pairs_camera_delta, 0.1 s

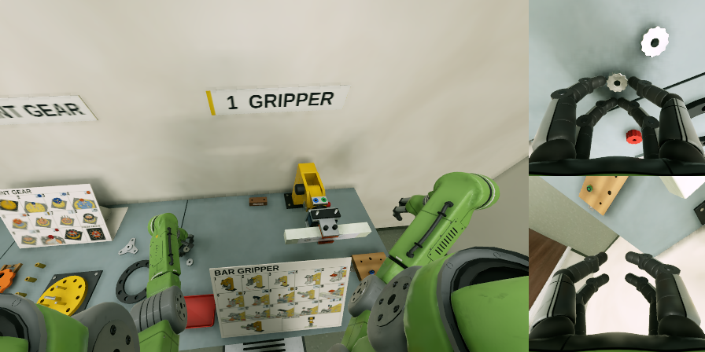R 489 141 601, 24 43 87, -71 -53 46, 24, tips 19 -20 147, 18 20 147, -18 20 147, -18 -20 146. L -380 336 837, -6 63 77, -41 69 -59, 30, tips 18 23 146, 18 -23 146, -18 -6 147, -18 8 147. Base. Camera 1611, 0 -66 -76

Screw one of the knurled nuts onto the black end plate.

R: position x=+0 y=+0 z=+0 rotation rx=+0.1 ry=+0.0 rz=+0.0 grip=+1 thumb thumb_x=+0 thumb_y=+0 thumb_z=+0 index index_x=+0 index_y=+1 index_z=+0 middle middle_x=+0 middle_y=-1 middle_z=+0 ring ring_x=+0 ring_y=+1 ring_z=+0 | L: grip=-12 thumb thumb_x=+0 thumb_y=-7 thumb_z=-2 index index_x=+0 index_y=+10 index_z=-3 middle middle_x=+0 middle_y=+12 middle_z=-6 ring ring_x=+0 ring_y=-10 ring_z=-5 | base forward=+0 left=+0 turn_left=+0.0
